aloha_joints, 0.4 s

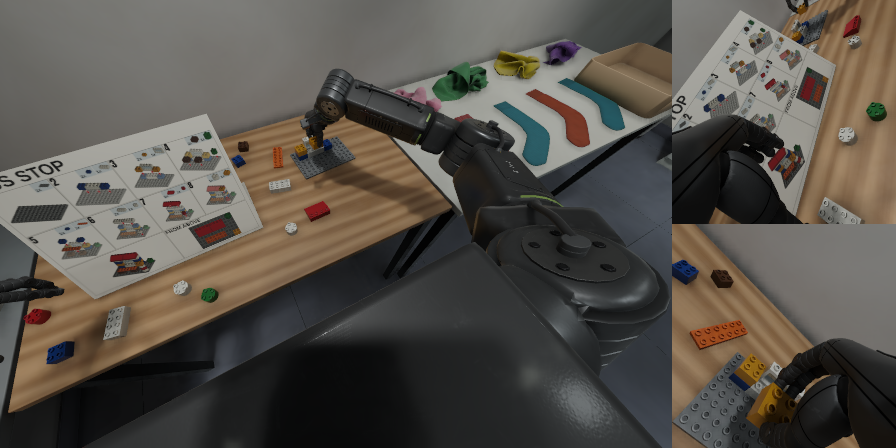R joints 63 44 -63 89 49 -67 39, 627 -220 116, -1 0 -100, 100 7 -1, 26, tips 12 21 104, 20 59 105, 5 59 105, -8 34 48, -18 34 44. L joints 127 110 -118 126 99 -68 -23, 359 372 191, 0 -1 -100, -76 64 0, 81, tips 13 10 103, 18 -89 104, 3 -90 105, -11 -90 102, -24 -88 86. Torso joints 666. Base. Camera 113 -29 560, 45 -23 -86, -45 -90 0
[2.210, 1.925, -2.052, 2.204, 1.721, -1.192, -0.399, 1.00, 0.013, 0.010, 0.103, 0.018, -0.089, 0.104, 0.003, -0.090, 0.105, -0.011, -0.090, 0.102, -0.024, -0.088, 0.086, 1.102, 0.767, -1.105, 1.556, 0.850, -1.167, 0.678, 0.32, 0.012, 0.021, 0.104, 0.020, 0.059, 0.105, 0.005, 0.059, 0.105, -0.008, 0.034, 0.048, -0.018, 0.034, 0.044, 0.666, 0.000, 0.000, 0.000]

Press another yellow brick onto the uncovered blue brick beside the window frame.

[2.210, 1.925, -2.052, 2.204, 1.721, -1.193, -0.399, 1.00, 0.013, 0.010, 0.103, 0.018, -0.089, 0.104, 0.003, -0.090, 0.105, -0.011, -0.090, 0.102, -0.024, -0.088, 0.086, 1.187, 0.642, -1.065, 1.061, 0.989, -1.022, 0.311, 0.14, 0.015, 0.045, 0.096, 0.019, 0.047, 0.102, 0.004, 0.048, 0.101, -0.008, 0.034, 0.048, -0.018, 0.034, 0.044, 0.666, 0.000, 0.000, 0.000]
